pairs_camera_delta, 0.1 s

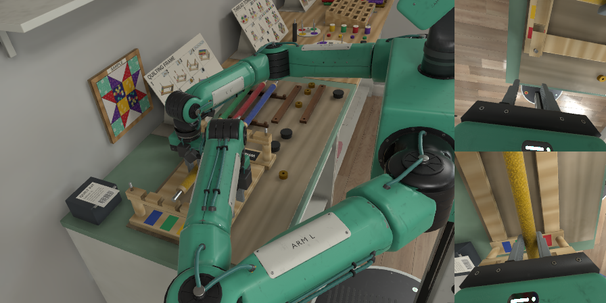R -88 51 1075, 11 79 60, 89 19 -41, 26. L 19 130 917, 11 78 62, 45 -59 67, 46. Base. Camera 1677, -10 -78 -61

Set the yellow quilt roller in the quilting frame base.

R: position x=+1 y=+1 z=+3 rotation rx=+1.0 ry=+0.3 rz=-0.6 grip=-26 | L: position x=+0 y=+0 z=+0 rotation rx=-0.1 ry=+0.0 rz=+0.1 | base forward=+0 left=+0 turn_left=+0.0
